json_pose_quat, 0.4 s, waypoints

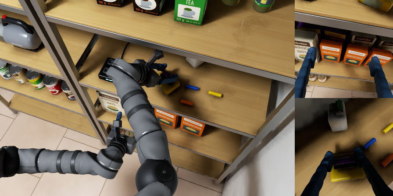R 772 8 909, 71 -23 -67, -31 -95 0, 47. L 585 40 777, 84 20 -50, 23 -97 0, 124. Camera 280 -268 1722, 39 30 -87, 55 -83 -4
{"right": {"position": [0.772, 0.008, 0.909], "rotation": [0.065, 0.902, -0.143, 0.401], "gripper": 0.047}, "left": {"position": [0.585, 0.040, 0.777], "rotation": [0.058, -0.860, -0.102, -0.496], "gripper": 0.124}}

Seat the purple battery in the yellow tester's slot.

{"right": {"position": [0.772, 0.009, 0.900], "gripper": 0.038}, "left": {"position": [0.585, 0.040, 0.778]}}
